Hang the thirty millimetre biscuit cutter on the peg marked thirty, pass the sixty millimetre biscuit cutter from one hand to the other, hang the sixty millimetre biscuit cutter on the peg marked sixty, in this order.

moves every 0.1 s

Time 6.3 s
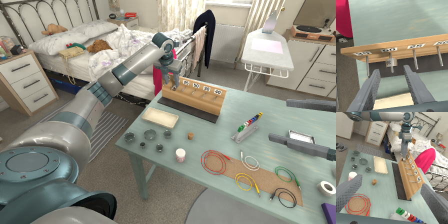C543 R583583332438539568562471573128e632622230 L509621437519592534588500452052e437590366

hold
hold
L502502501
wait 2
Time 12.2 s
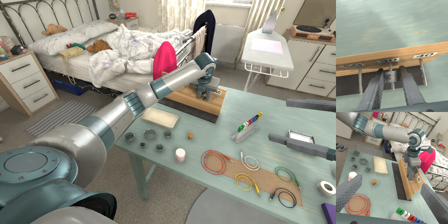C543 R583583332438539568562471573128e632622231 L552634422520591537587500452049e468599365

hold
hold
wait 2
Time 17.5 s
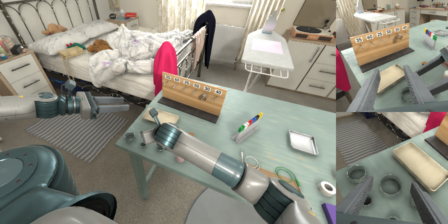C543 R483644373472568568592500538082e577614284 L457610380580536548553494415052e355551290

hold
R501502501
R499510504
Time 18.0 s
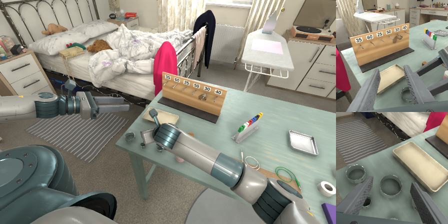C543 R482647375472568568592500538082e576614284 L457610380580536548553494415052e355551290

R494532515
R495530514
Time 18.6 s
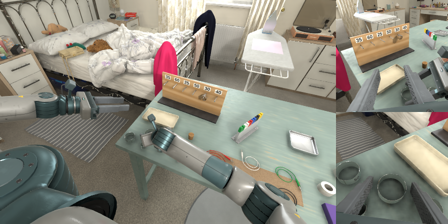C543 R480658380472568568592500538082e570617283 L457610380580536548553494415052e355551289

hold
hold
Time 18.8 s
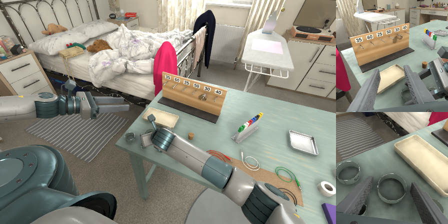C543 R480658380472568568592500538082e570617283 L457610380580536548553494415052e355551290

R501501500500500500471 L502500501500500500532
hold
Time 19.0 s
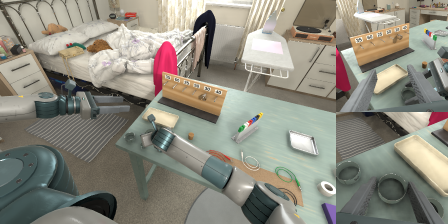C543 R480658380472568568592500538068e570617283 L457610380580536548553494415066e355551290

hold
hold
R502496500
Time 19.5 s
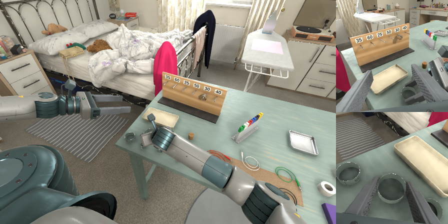C543 R480656380472568568592500538059e570617283 L457610380581535548553494415084e355552290

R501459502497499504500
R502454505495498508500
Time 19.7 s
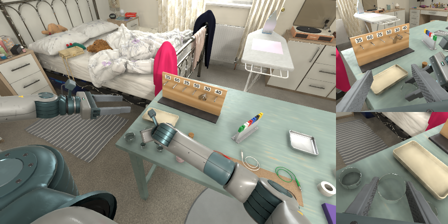C543 R480650380470568567592502538059e572614285 L457610380581535548553494415084e355552290

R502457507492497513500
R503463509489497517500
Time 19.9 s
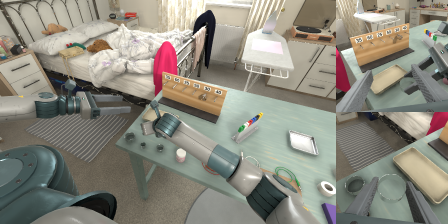C543 R480642381465569564591509540059e574610287 L457610380581535548553494415084e355552290

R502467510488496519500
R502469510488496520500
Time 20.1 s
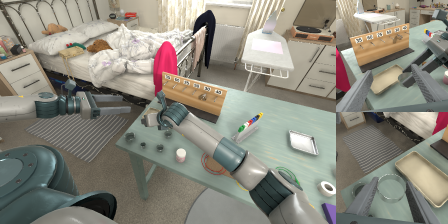C543 R480636383457569558589522540059e575608288 L457610380581535548553494415084e355552290

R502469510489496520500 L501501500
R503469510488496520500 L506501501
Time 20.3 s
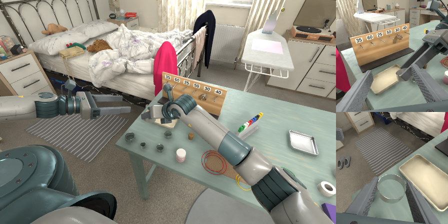C543 R480631385447567552584535540059e576606289 L457610380581535548553494415084e355552289

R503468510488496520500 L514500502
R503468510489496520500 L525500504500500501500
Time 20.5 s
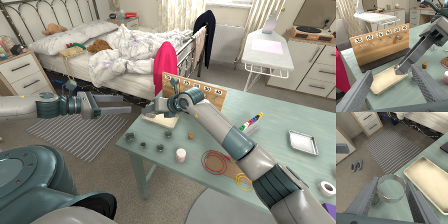C543 R481625386438564546579548539059e576604290 L459610380581535548553494415084e356552291

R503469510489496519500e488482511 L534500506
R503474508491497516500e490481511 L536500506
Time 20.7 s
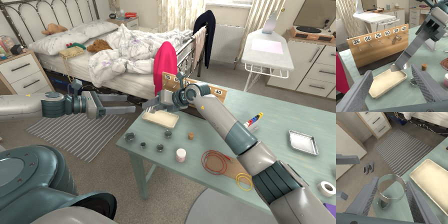C543 R481619388430559540572559538059e576602291 L464610381580536548553494415084e357551295

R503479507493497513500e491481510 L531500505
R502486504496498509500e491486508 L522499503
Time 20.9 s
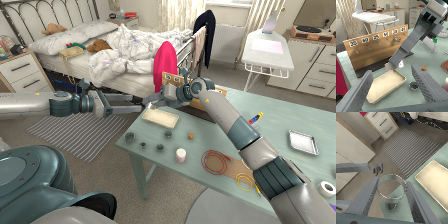C543 R481615389425555536566566536059e576599292 L469610382580536547553494415084e358551300

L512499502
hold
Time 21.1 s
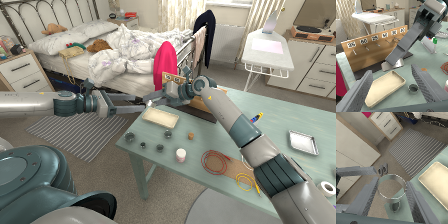C543 R481613389422553535563569536059e576598293 L472610382580536548553494415084e359551303

hold
hold
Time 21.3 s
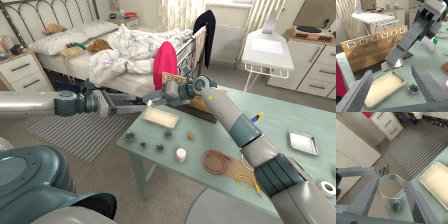C543 R481613389422552535563569536059e576598293 L472610382580536548553494415084e359551303

L507502503499498500500
L512504505497496499500
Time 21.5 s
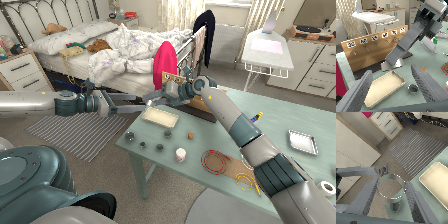C543 R481613389422552535563569536059e576598293 L473610383580536548554493416084e359551304

L519507509494494498500
L524509512493492497500
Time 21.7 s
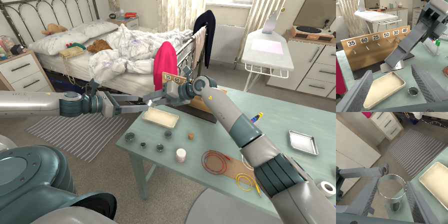C543 R481613389422552535563569535059e576598293 L475611384579536550556491418084e360552307

R502501501499500500500 L525510514494493497500
L523509514
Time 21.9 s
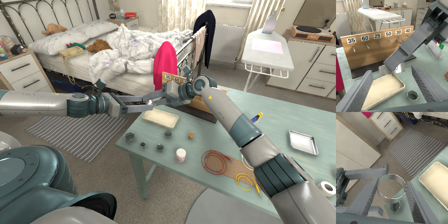C543 R481613389422553535563569535059e576598293 L479613386577537552559486421084e363554312

L519507512
L516506510
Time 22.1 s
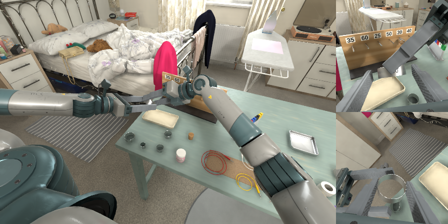C543 R481613390422553534563570535059e576597293 L483614388577537552560485422084e365556316

L511503507
hold
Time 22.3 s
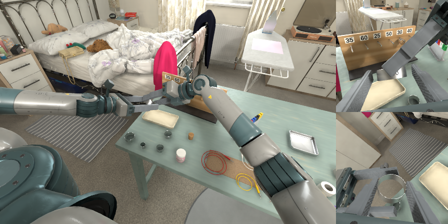C543 R481613390422553534563570535059e576597293 L484615389577537552560485422084e366557318

hold
hold
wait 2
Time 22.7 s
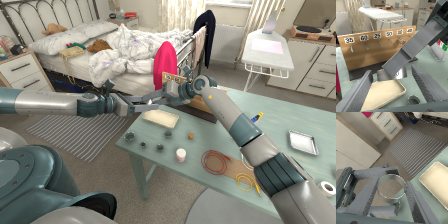C543 R481613390422553534563570535059e576597293 L484615389577537552560485422084e366557319

L502499500500500500468
hold
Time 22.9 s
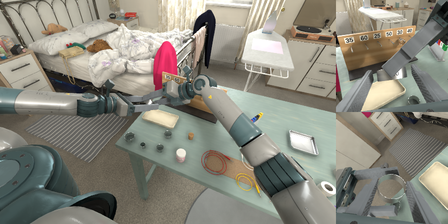C543 R481613390422553534563570535059e576597293 L484615389577537552560485422067e366557319

hold
hold
hold
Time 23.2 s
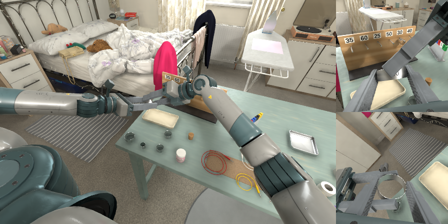C543 R481613390422553534563570535059e576597293 L484615389577537552560485422059e366557319

L502499501500500500492
hold
R501501500
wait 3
R501501500500500500525
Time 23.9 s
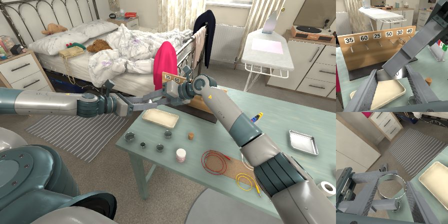C543 R481613390422553534563569535059e576597293 L484615389577536552560485422059e366558319

hold
hold
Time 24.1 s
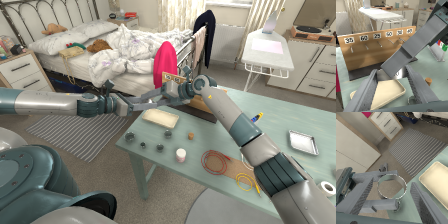C543 R481613389423553534563569535084e576597293 L484615389577536552560485422059e366558319

hold
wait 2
R509497497
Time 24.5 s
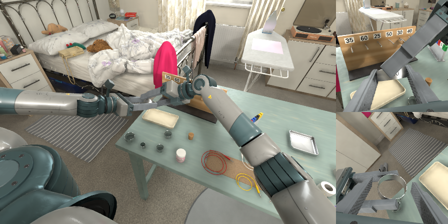C543 R481613389423553534563569535084e576597293 L484615389577536552560485422059e366558319

R518492493 L502500501
R532485488500500499500 L504502506498498503500
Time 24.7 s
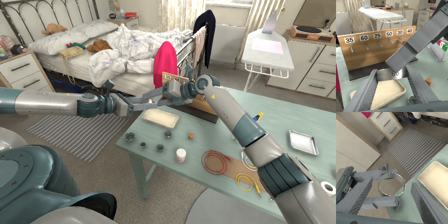C543 R483612389423553535563569535084e578597292 L484615389577536552560485422059e366558319

R541481483500500498500 L508504512496497506500
R546485481500500494500 L511508519493495509500
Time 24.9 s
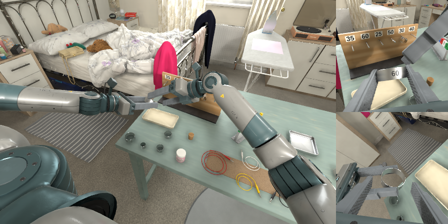C543 R491608385424554535565568535084e584597291 L485616392575541553563485423059e368556321

R547491481500500491500 L514511523492494510500e515493521
R546498481501500488500 L515513526490494512500
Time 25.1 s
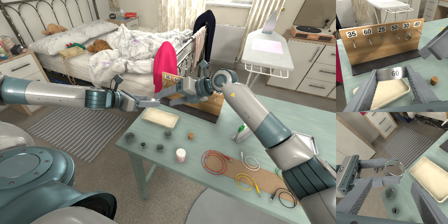C543 R499606382427559535568564535084e591595289 L487618396570548553566485427059e370554327

R548504480501500484500 L517514530489493514500
R552508479501500481500 L518517532487492516500
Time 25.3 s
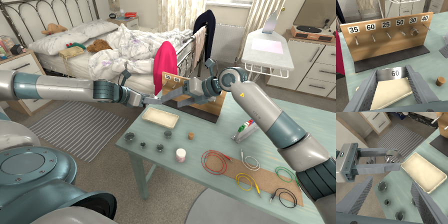C543 R505606379431563536573559535084e598593287 L489619400565554553569486429059e375556332

R555511478500500479500 L520519532486492517500
R556512477500499478500 L520520531485491518500
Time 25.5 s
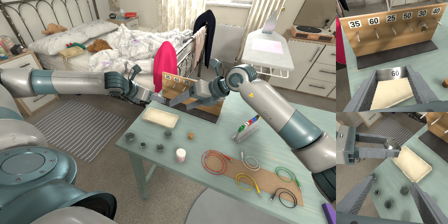C543 R516608374442573537581547535084e605589285 L493623407555567550575488435059e381560339

R556511477500499478500e522476496 L520520531485491518500
R556511477500500478500 L519519531486491518500
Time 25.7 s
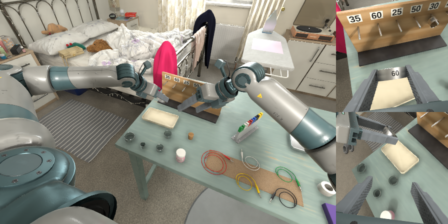C543 R525610370452580537586536536084e610586283 L496626412545576547579490440059e389564347

R556511478500500478500 L519518532486491518500
R555510478501500478500 L519517533486491517500
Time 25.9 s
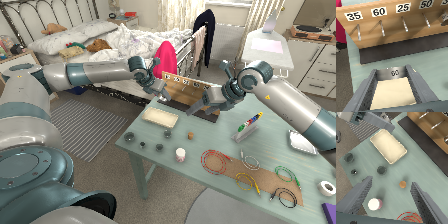C543 R534611366463585538590524536084e615582281 L499629418534584542583493445059e399568354

R553509479501500479500 L521517537488492516500
R549508481500500481500 L522516538490493513500
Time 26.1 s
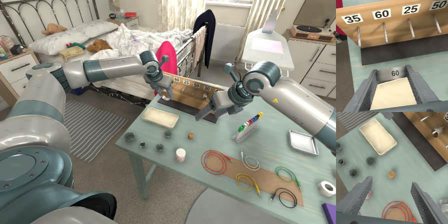C543 R543613363474588538593512536084e620579279 L502632424525590536586497449059e410570361

R539507484500500485500 L519513533494495509500
R528505489500500489500 L515509526
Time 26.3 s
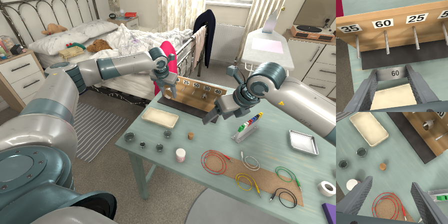C543 R549614360481590539593504536084e623576276 L505634429519592533587499451059e420571365

R515504493
hold
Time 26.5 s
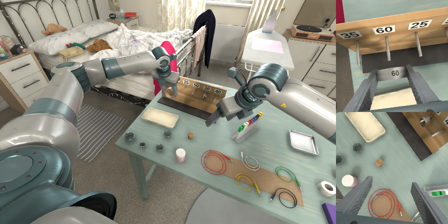C543 R551614359484591539593501536084e625575276 L506634432518593533588500452059e424572366

R503502500499500499500
hold
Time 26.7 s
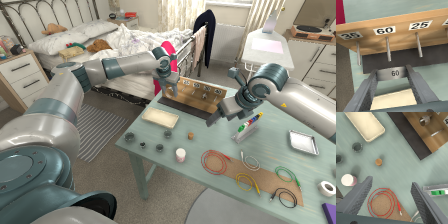C543 R552614359485591538593500536084e625575276 L506634432518592534588500452059e424572367

L502502501
hold
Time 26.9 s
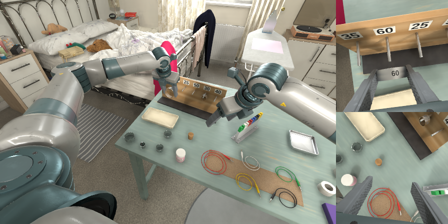C543 R552614359485591538593500536084e625575276 L506634432518592534588500452059e424572367

R501501500
hold
L501502500
hold
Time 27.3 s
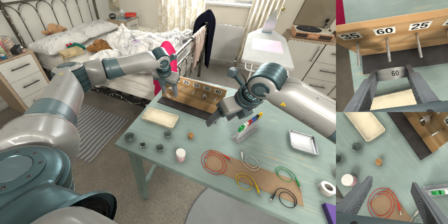C543 R552614359485591538593500536084e625575276 L506634432518592534588500452059e424572367

hold
R501502500 L501502500
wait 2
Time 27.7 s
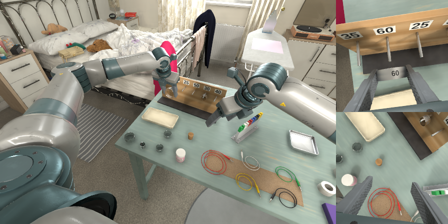C543 R551614359485591538593500536084e624575276 L506635432518592534588500452059e424572367

L505501507e499498500
L510501515e507497503
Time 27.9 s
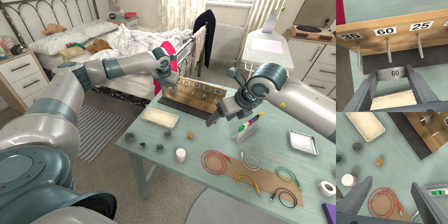C543 R551614359485591538593500536084e625575276 L507635433518592534588500452059e425572367

R502501500 L514501522
L516502526500501500500
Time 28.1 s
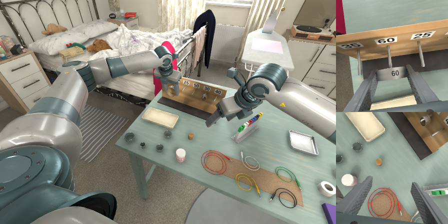C543 R551614359485591538593500536084e624575276 L509635437519592533588500452059e428571368

L514504524
L512506519
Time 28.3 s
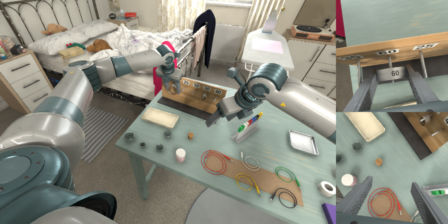C543 R551614359485591538593500536084e624575276 L511635440519593533587500451059e432572369

L508507512
L505508506
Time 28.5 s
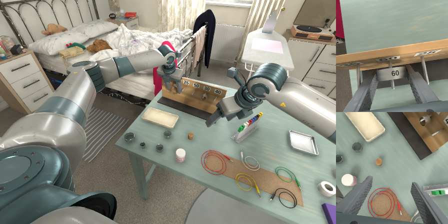C543 R551614359485591538593500536084e624575276 L512636443519592533587500451059e435572370

L502507502
hold
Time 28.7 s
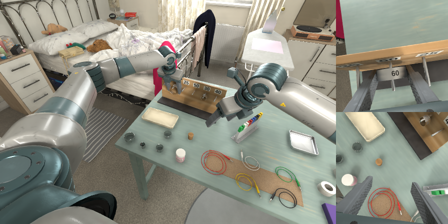C543 R551614359485591538593500536084e624575276 L512637444519592533587500451059e435573370

hold
L501503500500500501512
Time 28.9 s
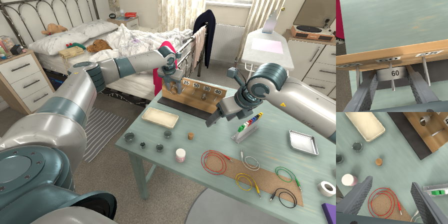C543 R551614359485591538593500536084e624575276 L512637444519592534587500451064e435573370

hold
L502502500
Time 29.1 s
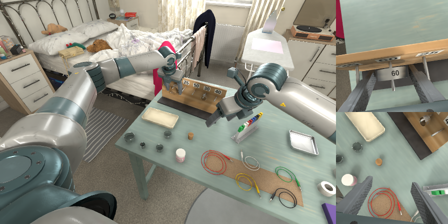C543 R551614359485591538593500536084e624575276 L512638444518592534587500451071e436573370

hold
L501500499
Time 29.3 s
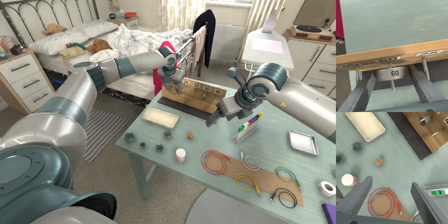C543 R551614359485591538593500536084e624575276 L512637443518592534587500451071e436573370

L498495494
L494489487
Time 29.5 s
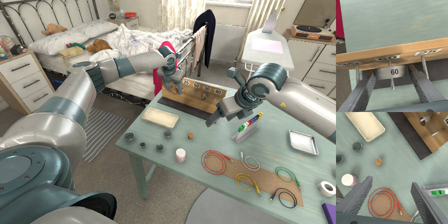C543 R551614359485591538593500536084e624575276 L512636442518592534587501451071e435573370

L489480479
L486473472
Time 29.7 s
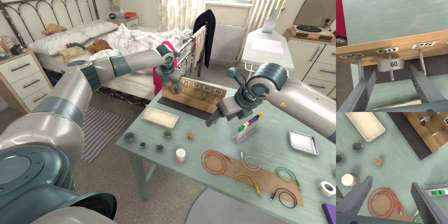C543 R551614359485591538593500536084e624575276 L510633439518592534587501451071e431571369

L484464468
L484459467
